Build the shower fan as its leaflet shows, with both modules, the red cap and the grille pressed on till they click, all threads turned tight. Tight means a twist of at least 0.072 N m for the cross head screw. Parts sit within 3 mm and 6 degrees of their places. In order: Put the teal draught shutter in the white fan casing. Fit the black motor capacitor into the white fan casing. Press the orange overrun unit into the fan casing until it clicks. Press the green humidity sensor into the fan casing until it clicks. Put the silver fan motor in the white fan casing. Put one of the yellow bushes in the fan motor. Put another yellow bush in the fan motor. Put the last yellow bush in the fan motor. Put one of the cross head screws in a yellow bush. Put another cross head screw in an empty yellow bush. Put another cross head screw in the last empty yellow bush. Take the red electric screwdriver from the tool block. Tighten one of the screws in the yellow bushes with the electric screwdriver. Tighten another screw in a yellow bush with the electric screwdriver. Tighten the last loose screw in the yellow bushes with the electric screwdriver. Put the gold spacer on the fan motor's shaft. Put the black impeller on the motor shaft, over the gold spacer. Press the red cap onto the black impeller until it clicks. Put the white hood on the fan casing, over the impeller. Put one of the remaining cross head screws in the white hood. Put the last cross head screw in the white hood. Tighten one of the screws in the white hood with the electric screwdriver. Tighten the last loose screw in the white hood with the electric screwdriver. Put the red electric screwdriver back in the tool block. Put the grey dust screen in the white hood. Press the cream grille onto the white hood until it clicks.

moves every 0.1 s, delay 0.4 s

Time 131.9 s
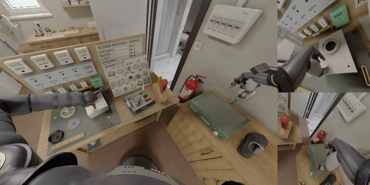C550 R613584322500600500528500596037t515511624i515582626m506544574r490540566l478539560e638553225 L409654346501600498580498440015t515474625i515432626m506457574r490460566l479461560e375567288 E508550

L446508491501497501500
L446509490500496500500
L446509490500496500500
L447509490501497501500
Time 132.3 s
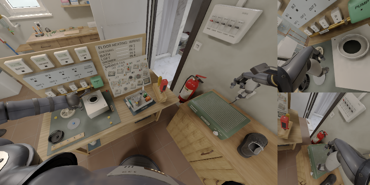C550 R613584322500600500528500596037t515511624i515582626m506544574r490540566l478539560e638553225 L386656341500600498583499445015t515474625i515432626m506457574r490460566l479461560e368563275 E508550

L447509490501497501500
L448509490501497501500
L450508491501497500500
L458507492500497500500
